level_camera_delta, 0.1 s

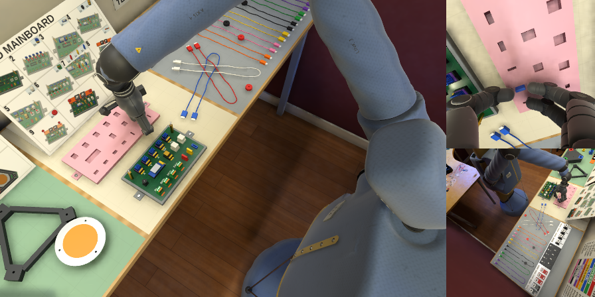R -230 856 613, 7 99 12, -55 -6 83, 21, tips 0 -22 159, 15 21 160, -15 21 160. Base. Camera 1618, 2 85 52, 100 -3 0

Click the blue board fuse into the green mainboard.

R501505501500500500501t500500500i500500500m500500500 B500500500
